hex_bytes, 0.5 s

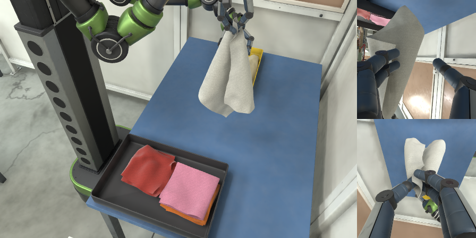R 154 416 691, 19 98 4, -95 17 27, 0, tips 0 -3 146, 12 4 146, -12 5 148. L 213 621 858, 11 49 -87, 99 0 12, 56, tips 0 37 145, 12 -36 147, -12 -36 147. Base. Camera 892, 0 75 66, 100 0 0

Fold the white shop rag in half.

7B084D8017DA7D373DFFB8008008008008008008008008007C68E085289381186D8CB800800800800800800800800800800800800
